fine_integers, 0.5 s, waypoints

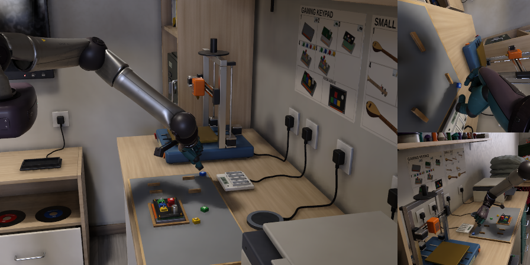R 627 213 845, 50 9 -86, -17 98 0, 14, tips 17 26 106, 17 68 108, 6 44 74, -10 40 66, -22 38 59. Base. Camera 312 -1215 1441, 21 93 -31, 98 -22 0
62653,21314,84531,-2293,25994,600,1432,1740,2637,10602,1707,6782,10806,627,4356,7422,-989,4022,6608,-2158,3848,5902,0,0,0

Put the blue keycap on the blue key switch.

66265,26419,81961,-8205,24873,2342,1450,1664,2637,10603,1680,6834,10853,625,4362,7388,-991,4105,6614,-2135,3851,5908,5,13,2
